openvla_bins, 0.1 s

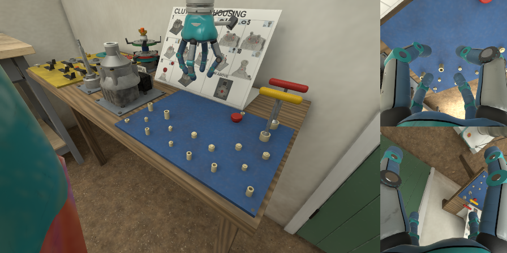R 394 -131 -177, 0 79 61, -68 -45 58, 126, tips 0 -73 123, 72 0 123, 0 72 123, -72 0 123. L 21 -146 439, 0 79 62, 92 24 -30, 50, tips 0 31 123, 31 0 123, 0 -32 123, -32 0 123. Base. Head 47 37. Camera 1090, 0 -79 -61

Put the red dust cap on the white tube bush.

128 128 128 128 128 128 255 128 128 128 128 128 128 128 128 128 128 128 128 140 135 128 128 125 126 101 128 128 128 128 128 128 128 128 128 128 128 128 128 128 128 128 128
